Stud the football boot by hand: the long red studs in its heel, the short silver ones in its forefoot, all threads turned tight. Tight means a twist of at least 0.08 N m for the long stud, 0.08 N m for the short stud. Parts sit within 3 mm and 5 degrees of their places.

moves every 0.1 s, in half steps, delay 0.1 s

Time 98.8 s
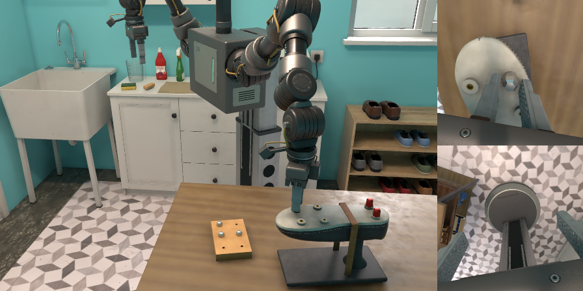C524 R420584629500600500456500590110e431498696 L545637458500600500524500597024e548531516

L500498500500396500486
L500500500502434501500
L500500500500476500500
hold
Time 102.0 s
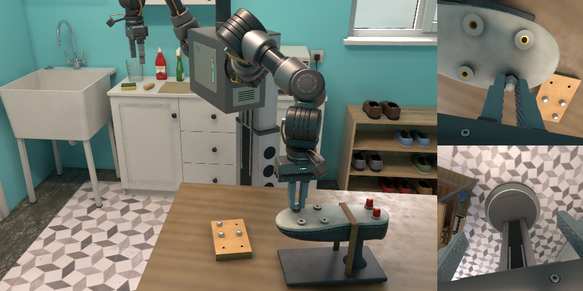C524 R420584629500600500456500590110e431498696 L545637458500600500401500490015e513542508

L501502498500500500500
L501502498500500500510
L501502498500500500509
hold
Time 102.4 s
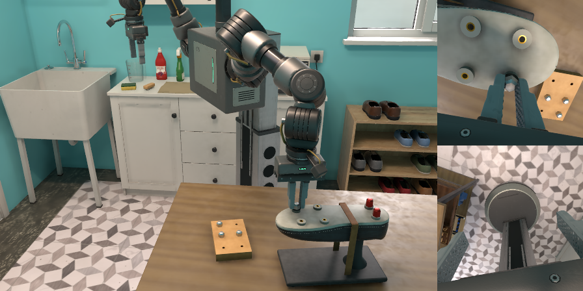C524 R420584630500600500456500590110e431498696 L545637458500600500400500492015e513542508

hold
L499500502498492499500
L499498502498450499500
L499498502500408500500
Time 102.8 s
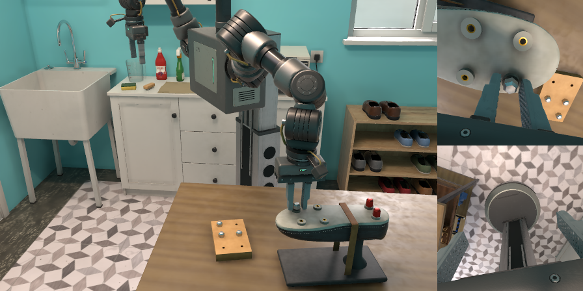C524 R420584629500600500456500590110e431498696 L545637458500600500400500491024e512542508

L500500500500388500500e523478508
L500500500500384500500
L500500500500382500500
L500498500500380500500
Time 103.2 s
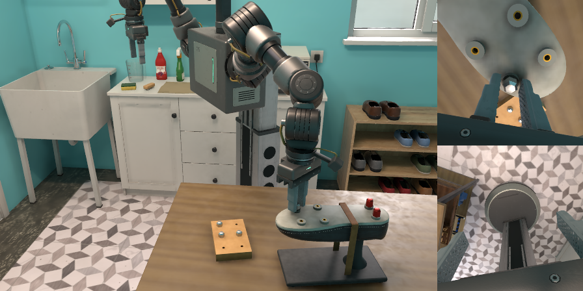C524 R420584629500600500456500590110e431498696 L545637458500600500435500424024e517537510

L500498500500382500500
L500498500498384499500e526484510
L501500502500384500500
L500500500500382500500
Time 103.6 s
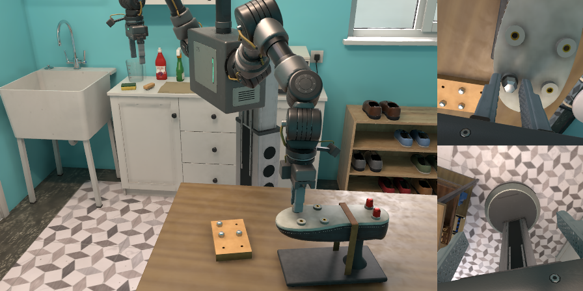C524 R420584629500600500456500590110e431498696 L545637458500600500517500401024e524533512

L500500500500382500500
L500498500500382500500e529490508
L499500502500382500500
L499500502500384500500
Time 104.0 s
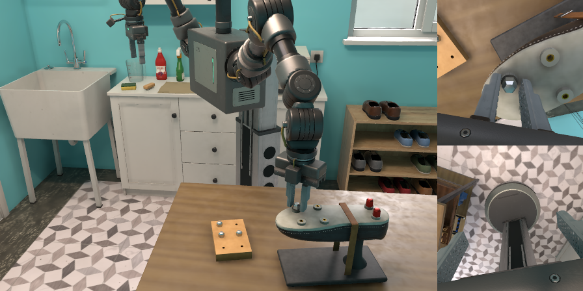C524 R420584629500600500456500590110e431498696 L545637458499600500587501450024e531530514

L500500500501384498500
L500498500501382498500
L500500500500384500500
L500500500500384500500e532504505
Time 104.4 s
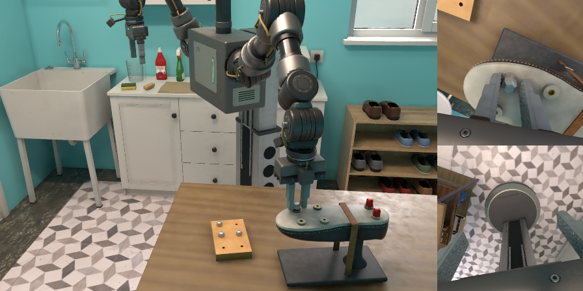C524 R420584629500600500456500590110e431498696 L545637458500600500597500524024e539529515

L500500500500382500500
L500500500500382500500
L500498500500384500500
L500500500500384500500e529512500
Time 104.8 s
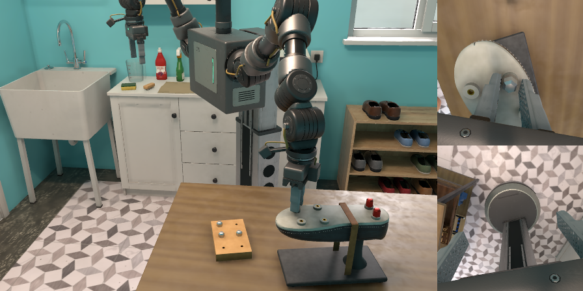C524 R420584629500600500456500590110e431498696 L545637458500600500534500594024e547531516

L500500500500382500500
L499500502502390501486
L499500502502430501500
L500500500501474498500
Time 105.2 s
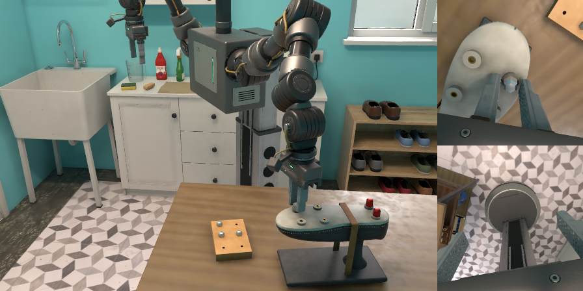C524 R420584629500600500456500590110e431498696 L545637458499600500452500588024e554534516

hold
L500498500500510500500
L500500500500550500500
L500500500500594500500
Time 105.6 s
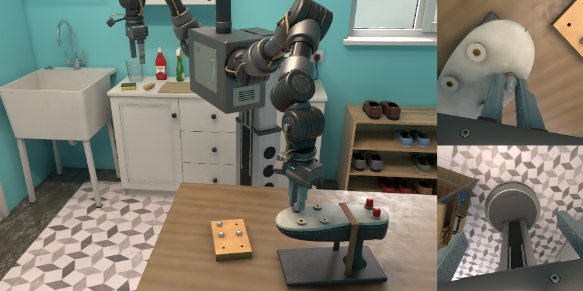C524 R420584629500600500456500590110e431498696 L545637458500600500444500583015e554535516

L500500500500616500500e463482500
L500500500498620499500
L500500500498620499500
L500500500500620500500
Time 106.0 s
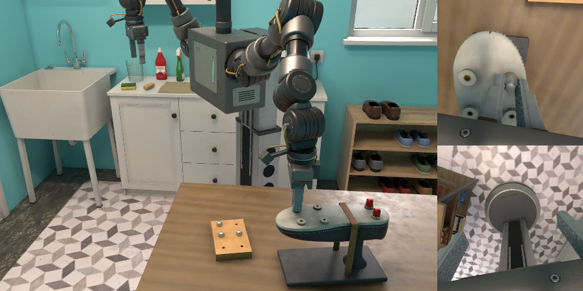C524 R420584629500600500456500590110e431498696 L545637458500600500519500598015e548532516

L499500502500620500500e457490496
L499500502500618500500
L499500502500622500500
L499500502500620500500
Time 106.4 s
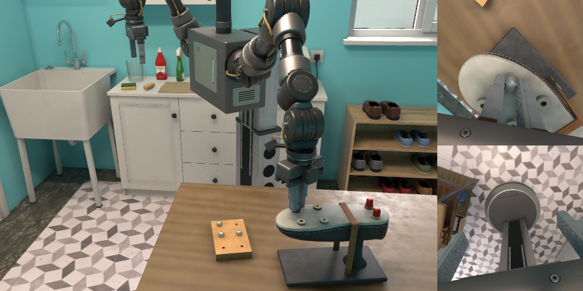C524 R420584629500600500456500590110e431498696 L545637458500600500588500547015e540530515

L501500502500618500500
L501500502500618500500
L501500502501620498500
L501500502501620498500e455510491
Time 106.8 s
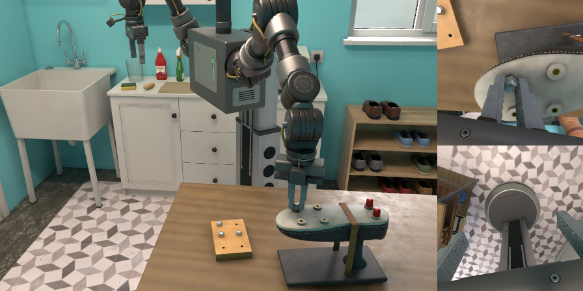C524 R420584629500600500456500590110e431498696 L545637458499600500596501472015e533530514

L501500502500620500500
L502500501500618500500
L502500501500622500500
L502500501498620499500
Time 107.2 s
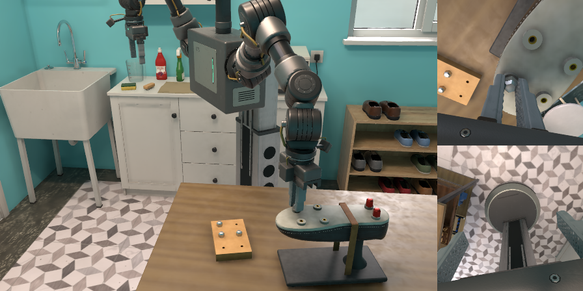C524 R420584629500600500456500590110e431498696 L545637458500600500528500404015e525532512

L502500501498620499500e462522487
L502500501501620498500
L502500501501620498500
L502500501498620499500
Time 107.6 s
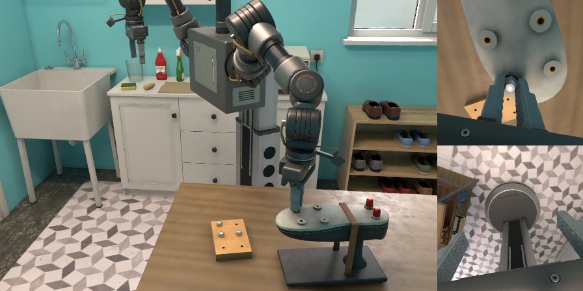C524 R420584629500600500456500590110e431498696 L545637458499600500452500412015e517537510

L502500499498620499500
L502500499501612498500
L502500499501570498500
L501500498500526500500
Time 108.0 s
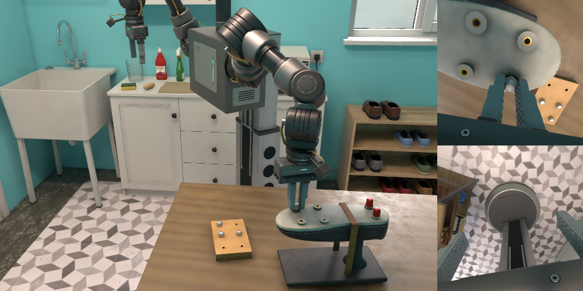C524 R420584629500600500456500590110e431498696 L545637458500600500400500491015e513542508

hold
hold
L500500500498498499510
L500500500498498499509
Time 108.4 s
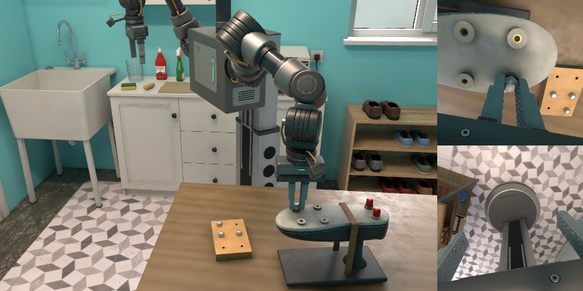C524 R420584629500600500456500590110e431498696 L545637458500600500400500503015e512543507

hold
hold
L500500500500492500500
L500500500500452500500e508494502
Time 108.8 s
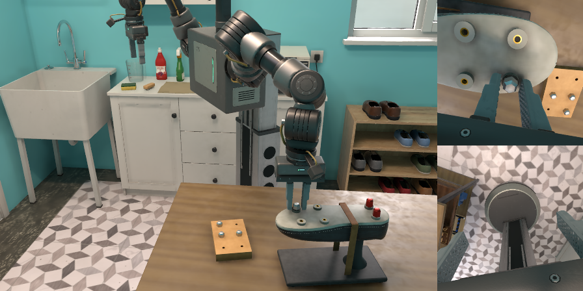C524 R420584629500600500456500590110e431498696 L545637458500600500400500502024e512543507

L500498500500408500500
L500498500500386500500
L502498501500382500500
L501500502500382500500
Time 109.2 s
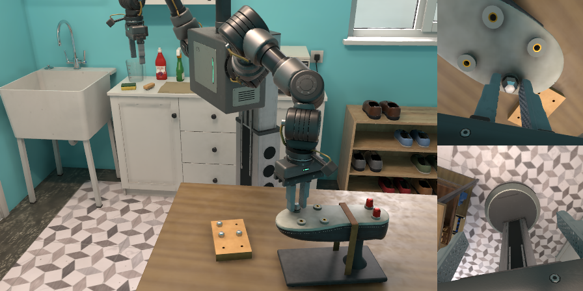C524 R420584629500600500456500590110e431498696 L545637458500600500414500449024e515539509

L499500502500382500500e524480511
L500498500500384500500
L500498500500382500500
L500500500500380500500
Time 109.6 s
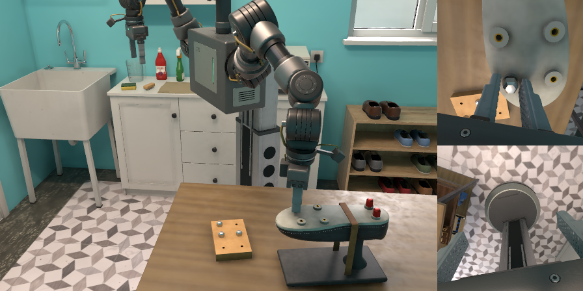C524 R420584629500600500456500590110e431498696 L545637458500600500474500404024e521534511

L499500502500382500500
L500500500500384500500e527488508
L500498500500382500500
L500498500500384500500
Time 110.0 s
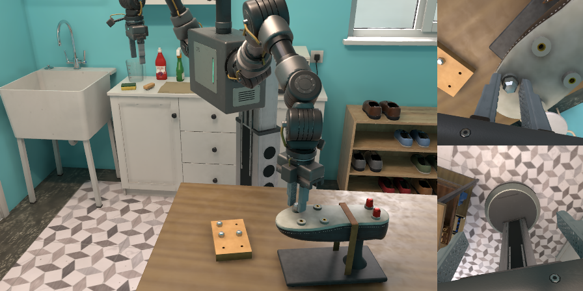C524 R420584629500600500456500590110e431498696 L545637458500600500566500425024e528531513

L500500500500382500500
L500500500501382498500
L500500500501382498500
L500500500500384500500e530500504
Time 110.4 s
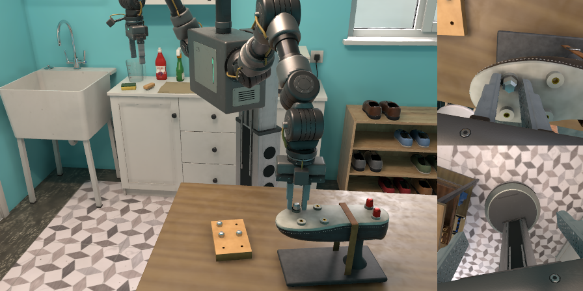C524 R420584629500600500456500590110e431498696 L545637458499600500600501492024e536530515

L500500500500382500500
L500498500500384500500
L499498502500384500500
L499498502500382500500
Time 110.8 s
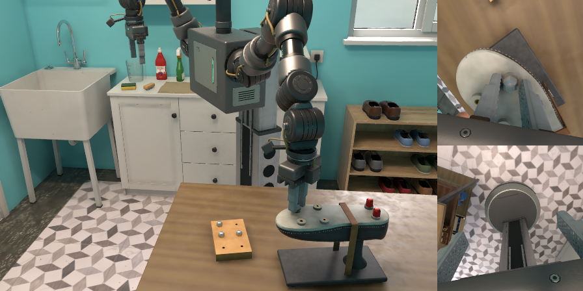C524 R420584629500600500456500590110e431498696 L545637458500600500563500578024e544530515

L500500500500384500500
L500500500500382500500e527514499
L500500500500392500486
L500500500501432498500
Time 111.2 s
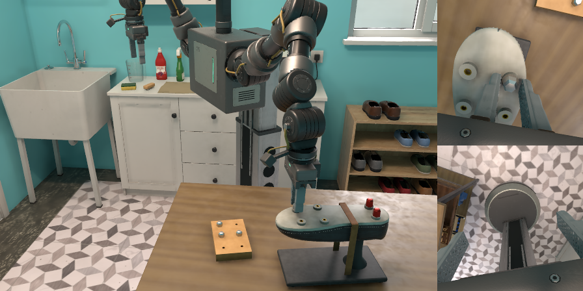C524 R420584629500600500456500590110e431498696 L545637458499600500480500598024e551533516

L498500499500474500500
L499500502
hold
hold
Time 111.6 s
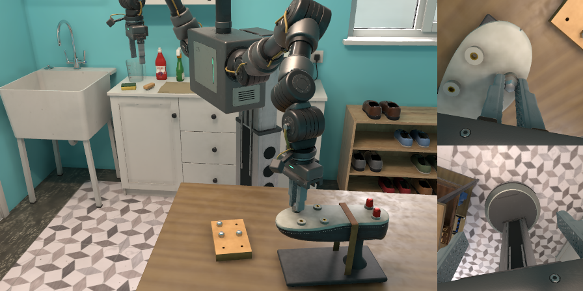C524 R420584629500600500456500590110e431498696 L545637458500600500451500587015e554534516

L500500500500508500495
L500500500500548500500
L500500500500592500500
L500500500500614500500
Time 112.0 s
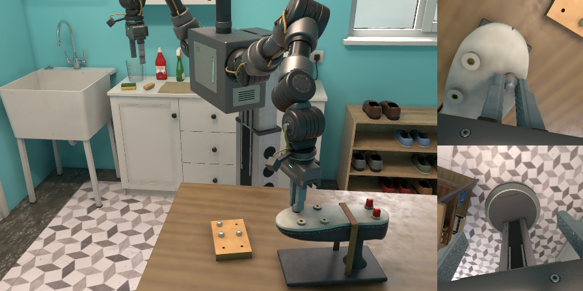C524 R420584629500600500456500590110e431498696 L545637458500600500474500596015e553534516

L500500500501618498500e459484499
L500500500501620498500
L500500500500618500500
L500500500500620500500
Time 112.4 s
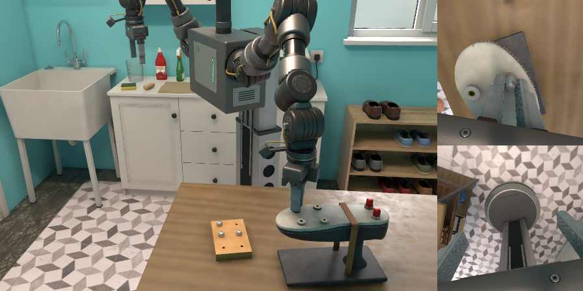C524 R420584629500600500456500590110e431498696 L545637458500600500557500582015e545531516

L502500501498618499500e457494496
L502502501498618499500
L502502501501616498500
L500502500501616498500
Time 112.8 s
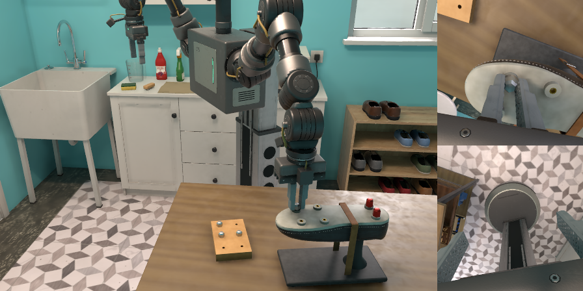C524 R420584629500600500456500590110e431498696 L545637458500600500598501519015e537530515

L502502501500618500500
L502502501500618500500
L502502501500618500500
L502502501500620500500e460514489
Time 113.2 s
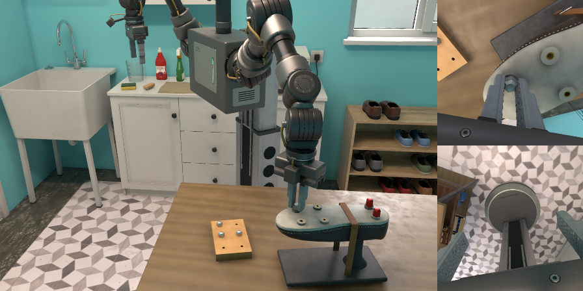C524 R420584629500600500456500590110e431498696 L545637458500600500570500429015e530530513

L502502501498618499500
L502502501498618499500
L502502501501618498500
L502502501501620498500
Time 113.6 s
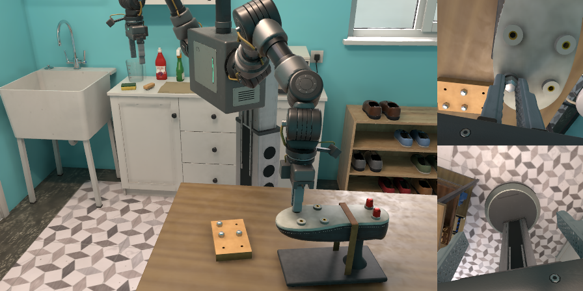C524 R420584629500600500456500590110e431498696 L545637458499600500491500400015e522533511

L502502501500620500500
L502502501500618500500
L502502501498618499500e466532486
L502502501498618499500
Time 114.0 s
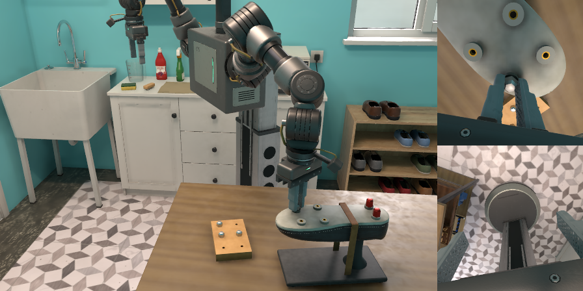C524 R420584629500600500456500590110e431498696 L545637458499600500423500436015e517538509

L502502501501610498500
L500502500501570498500
hold
hold
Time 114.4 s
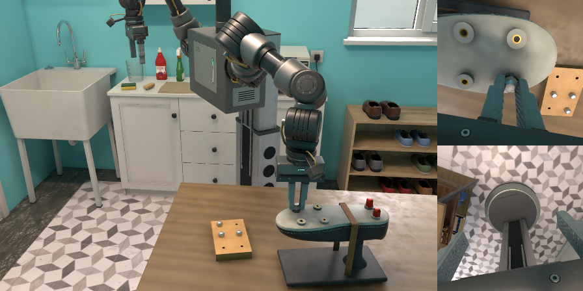C524 R420584629500600500455500590110e431498696 L545637458500600500400500505015e512543507

hold
L502502501500500500510
L502502501500498500509
hold
hold
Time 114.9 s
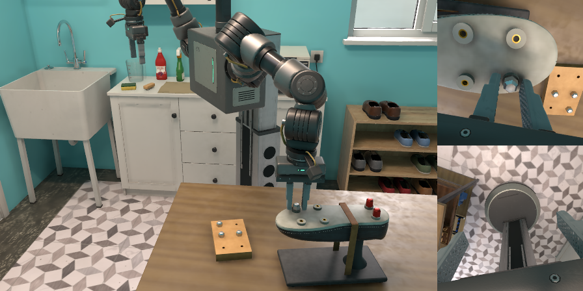C524 R420584629500600500456500590110e431498696 L545638458500600500400500505025e512544507

L500498500500492500500
L500498500500454500500
L500500500500412500500
L500500500500392500500
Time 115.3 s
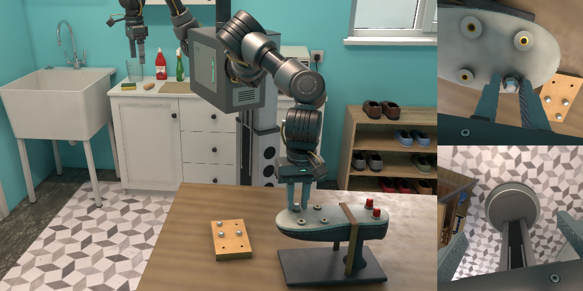C524 R420584629500600500456500590110e431498696 L545638458500600500402500481024e512542507

L500498500500388500500
L500498500500388500500
L499500502500388500500e518482509
L499500502500388500500
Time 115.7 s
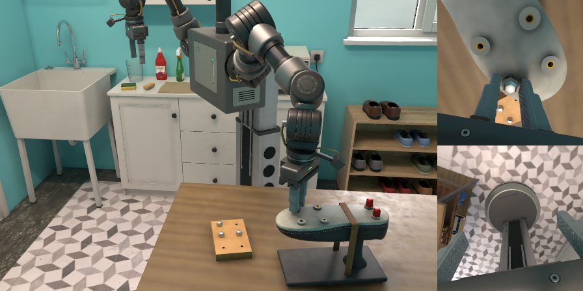C524 R420584629500600500456500590110e431498696 L545638458499600500448500415024e518537510

L500500500501388498500
L500500500500386500500
L500498500500388500500
L500498500500388500500
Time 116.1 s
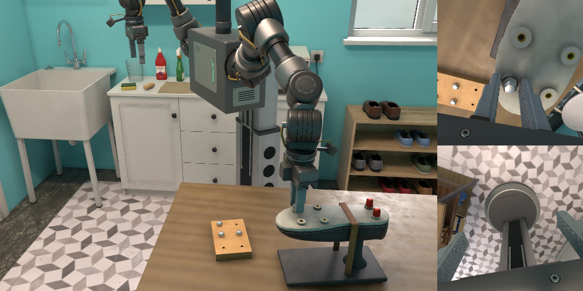C524 R420584629500600500456500590110e431498696 L545638458499600500528500404024e524533512

L500500500500386500500
L500500500501388498500
L500500500501386498500e525492507
L500498500498388499500
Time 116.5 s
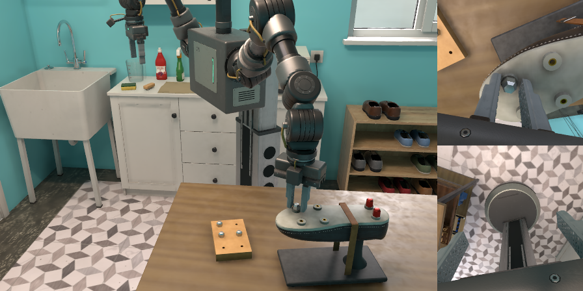C524 R420584629500600500456500590110e431498696 L545638458500600500585501448024e531530514

L500498500498388499500
L499500502500388500500
L499500502502386501500
L500500500500388500500e528504504
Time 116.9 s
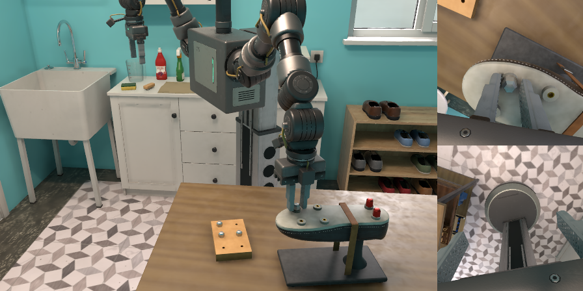C524 R420584629500600500456500590110e431498696 L545638458500600500592500539024e539530515

L500500500500396500486
L499500502500434500500
L498498499500476500500
hold
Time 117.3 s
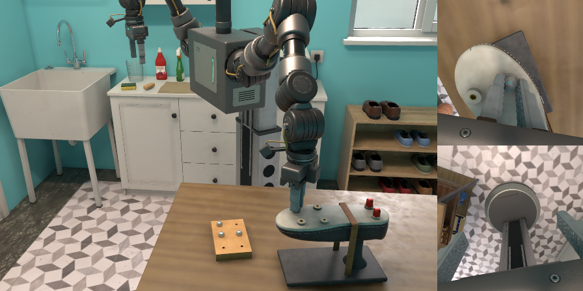C524 R420584629500600500456500590110e431498696 L545638458500600500554501584015e545530516

L500498500500508500500
L500498500500546500495
L500498500501586498504
L500500500501604498500
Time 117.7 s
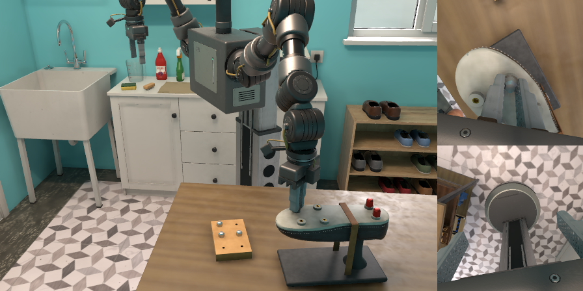C524 R420584629500600500456500590110e431498696 L545638458500600500571500570015e544530515

L500500500500608500500e462496495
L502500501500608500500
L502500501500610500500
L502500501498608499500
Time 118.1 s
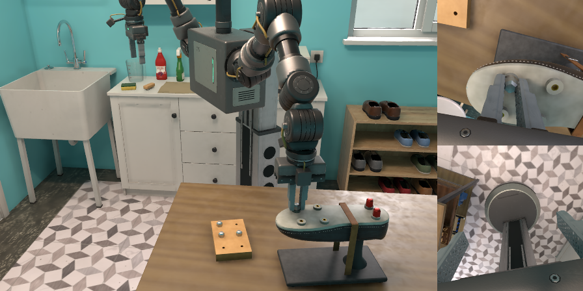C524 R420584629500600500456500590110e431498696 L545638458500600500600500498015e536530514

L502500501498608499500
L502500501500608500500
L502500501500608500500e461512491
L502500501500608500500
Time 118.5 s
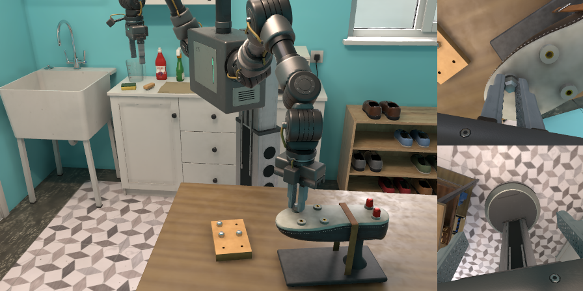C524 R420584629500600500456500590110e431498696 L545638458499600500568500427015e530531513

L502500501499608498500
L502500501499608498500
L502500501500608500500
L502500501500608500500
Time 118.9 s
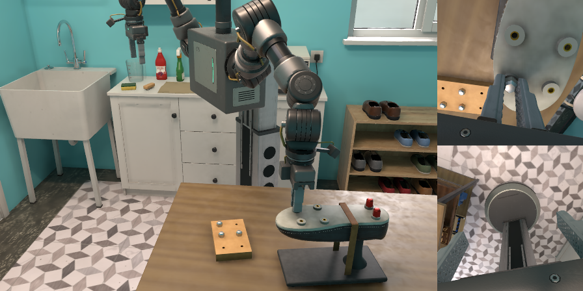C524 R420584629500600500456500590110e431498696 L545638458500600500495500400015e522534511

L502500501500610500500
L502500501501608498500
L502500501499606498500
L502500501498604499500e472528488
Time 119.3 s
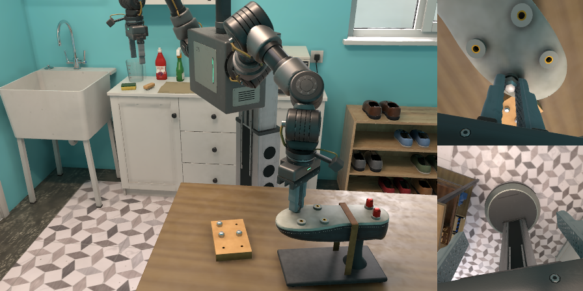C524 R420584629500600500456500590110e431498696 L545638458500600500424500435015e517538509

L502500501500600500500
L502500501501584498500
L502500501501560498500
L500500500500532500504
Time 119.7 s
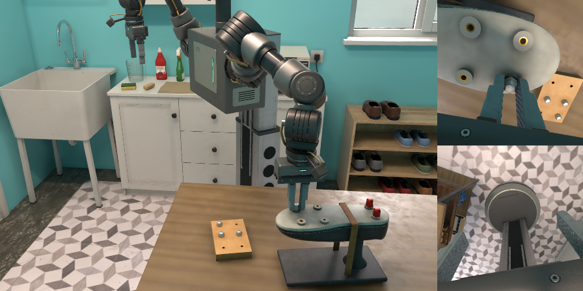C524 R420584629500600500456500590110e431498696 L545638458500600500400500495016e512543507

L500500500500512500500
hold
hold
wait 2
L502500501500502500514
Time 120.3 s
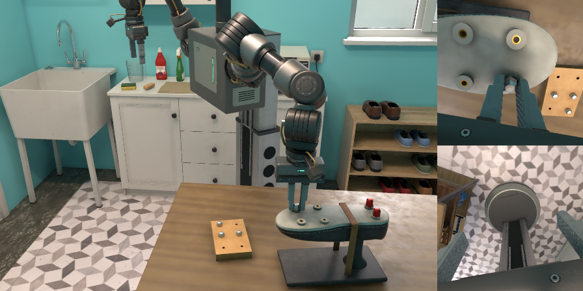C524 R420584629500600500456500590110e431498696 L545638458500600500400500504016e512544507

hold
hold
hold
L499492502500486500500
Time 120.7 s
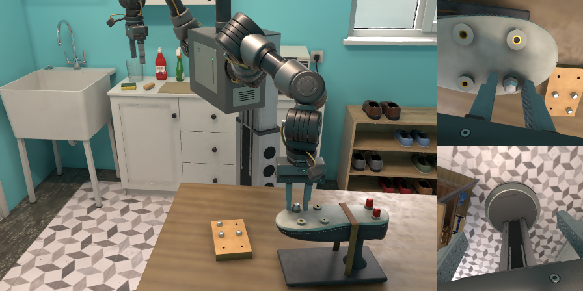C524 R420584629500600500456500590110e431498696 L545638458500600500400500505030e512544507

L499480502500464500500
L500466500500440500500
L500454500500416500500
L490456507500402500500
